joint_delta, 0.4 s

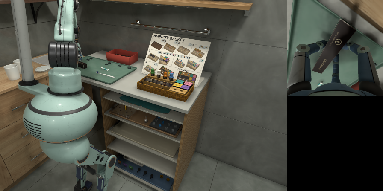R joints -42 46 78 -1 50 44, 410 425 865, -6 7 -100, 100 -3 -6, 38, tips 0 -33 146, 20 15 144, -19 15 144. Torso joints 263. Base. Camera -613 -718 1390, 77 40 -50, 47 -88 2

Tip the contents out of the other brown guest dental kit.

R500497500500503500485t500511497i496494498m502493498
